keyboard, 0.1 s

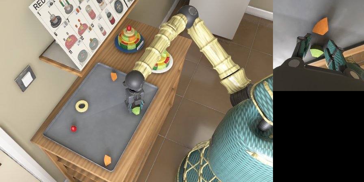R 3 1146 653, 1 100 1, 93 -1 36, 53. Camera 2036, 1 84 54, 100 -1 0

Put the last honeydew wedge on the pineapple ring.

> x12
